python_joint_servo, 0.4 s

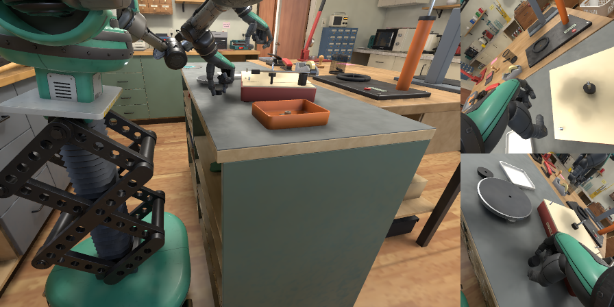R joints 104 16 -104 118 50 -66 81, 391 118 875, 1 1 -100, 84 55 1, 21, tips 15 22 124, 15 72 125, 7 43 74, -10 41 66, -22 39 59. L joints 54 33 -16 105 31 -103 26, 579 265 996, -1 0 -100, -99 -12 1, 24, tips 16 -20 106, 17 -74 108, 6 -44 74, -10 -40 66, -21 -39 60. Torso joints 214. Base. Camera 233 -687 1057, 21 86 -47, 97 -24 1
right.servo_j([1.816, 0.271, -1.818, 2.052, 0.868, -1.154, 1.422])
right.gripper.move(0.021)
right.move_thumb(0.015, 0.022, 0.124)
right.move_index(0.015, 0.072, 0.125)
right.move_middle(0.007, 0.043, 0.074)
right.move_ring(-0.010, 0.041, 0.066)
right.move_little(-0.022, 0.039, 0.059)
left.servo_j([0.944, 0.578, -0.280, 1.830, 0.544, -1.801, 0.462])
left.gripper.move(0.024)
left.move_thumb(0.016, -0.020, 0.106)
left.move_index(0.017, -0.074, 0.108)
left.move_middle(0.006, -0.044, 0.074)
left.move_ring(-0.010, -0.040, 0.066)
left.move_little(-0.021, -0.039, 0.060)
torso.move(0.214)
base.move(0.000, 0.000, 0.000)

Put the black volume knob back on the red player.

right.servo_j([1.816, 0.271, -1.817, 2.055, 0.868, -1.157, 1.425])
right.gripper.move(0.011)
right.move_thumb(0.015, 0.030, 0.124)
right.move_index(0.015, 0.065, 0.125)
right.move_ring(-0.010, 0.041, 0.065)
right.move_little(-0.021, 0.039, 0.059)
left.move_index(0.017, -0.074, 0.107)
left.move_ring(-0.010, -0.040, 0.065)
